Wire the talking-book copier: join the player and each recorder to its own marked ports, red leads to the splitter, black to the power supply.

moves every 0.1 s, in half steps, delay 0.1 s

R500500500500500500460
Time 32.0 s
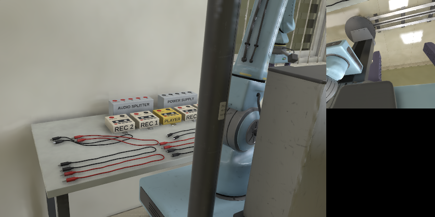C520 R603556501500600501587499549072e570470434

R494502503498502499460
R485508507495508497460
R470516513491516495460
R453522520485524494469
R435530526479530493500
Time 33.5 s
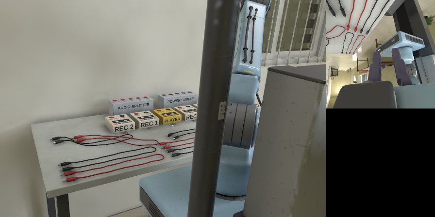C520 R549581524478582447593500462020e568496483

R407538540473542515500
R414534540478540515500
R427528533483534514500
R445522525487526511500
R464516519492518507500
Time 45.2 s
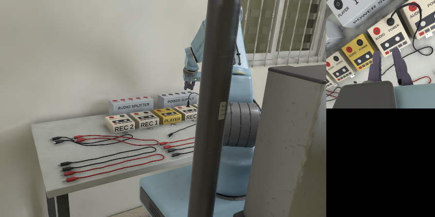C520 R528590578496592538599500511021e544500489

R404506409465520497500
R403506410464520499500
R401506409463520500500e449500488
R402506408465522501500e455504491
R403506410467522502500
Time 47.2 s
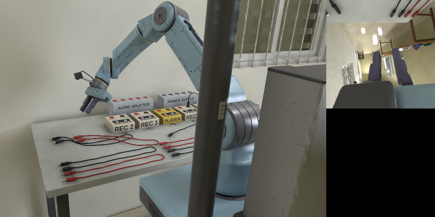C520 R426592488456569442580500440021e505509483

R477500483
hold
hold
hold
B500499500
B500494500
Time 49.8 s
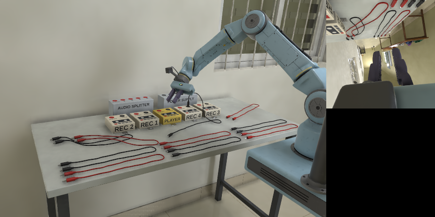C520 R511592532452564440578501438021e593510533

B500477500
B499485500
hold
hold
hold
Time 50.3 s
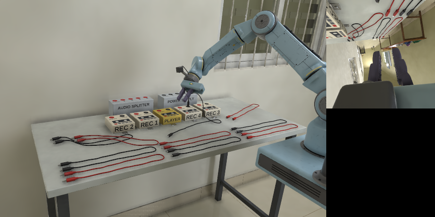C520 R520591537452564440579501438021e603510539

hold
hold
hold
hold
R496514495500498500500
R491532491500496500500
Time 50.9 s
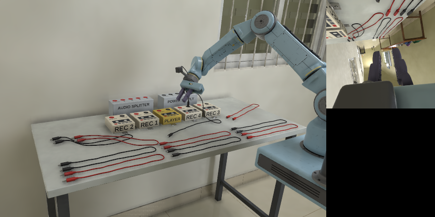C520 R520592537452564440579501438021e603510539

R484558484500494500500
R480576478500492500500
R474594472501488498500
R474596472501488498500
R476592473500490500500
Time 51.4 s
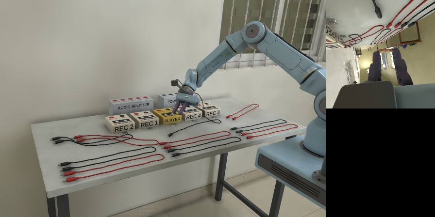C520 R515611532458564436584500445021e592526542

R482578479500494500500
R490558485
R494538490
R497524496500500500500
R498512499
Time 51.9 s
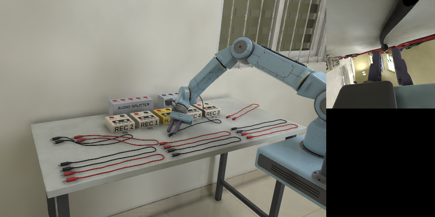C520 R511628527460564434586500448021e586538543

R500504500
hold
hold
R500500500500500500480
hold
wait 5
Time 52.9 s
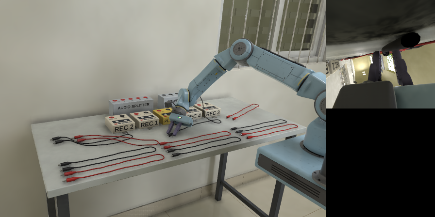C520 R511629527460564434586500448019e586538543

hold
hold
hold
R500496500
R500488500
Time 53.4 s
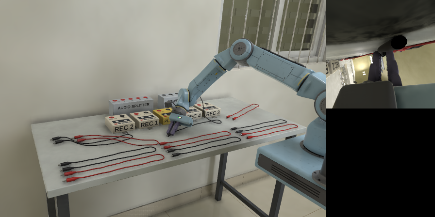C520 R511628527460564434586500448010e586538543

R503474506503498499500
R506456515506496497500
R510438528513492493500
R515424543522486489500
R522418560531482485500
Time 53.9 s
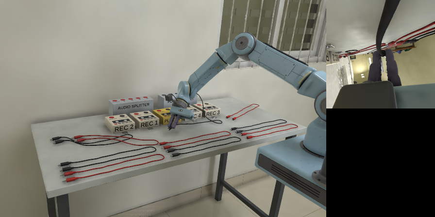C520 R513617532466570438588501452009e587526538

R526420573537478482500
R530424587544474483500
R531428597547474485500
R534438601547474485500
R534448608548474487500
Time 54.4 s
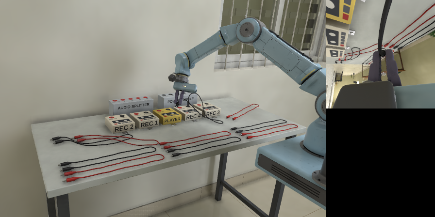C520 R520598551486591460595501470009e587515530

R534462612549474490500
R536474618549474493500
R534486621550472496500
R535496624549472497500
R535500627550474500500
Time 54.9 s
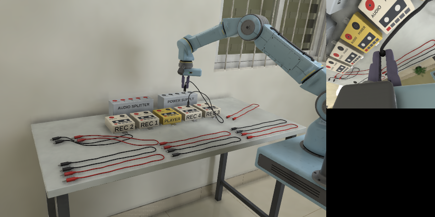C520 R529588581499600502600501494009e587512528

R534502626550474505500
R532502625549474506500
R530506624548474508500
R524516609545476509500e522514530
R517528589538480510500e513522530
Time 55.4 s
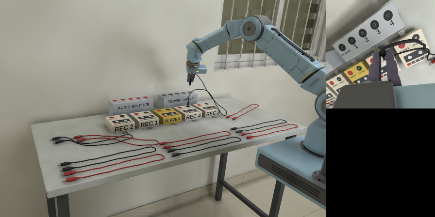C520 R539588617490587548598500520009e593514535

R508538564527484508500
R503544540516490504500
R501540519508496502500
R499528506
R500516500
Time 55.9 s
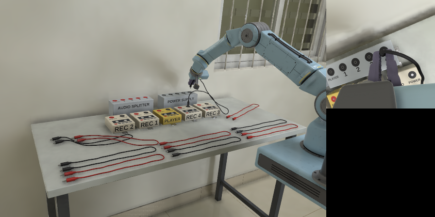C520 R541597630481577561595500530009e592520539

hold
hold
hold
R499502502502500501500
R497506501
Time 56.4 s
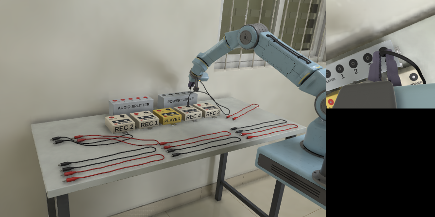C520 R541599630481577561595500530009e592521539

R496508500503500499500
R497510501
R497510501
R497512501
R498510499
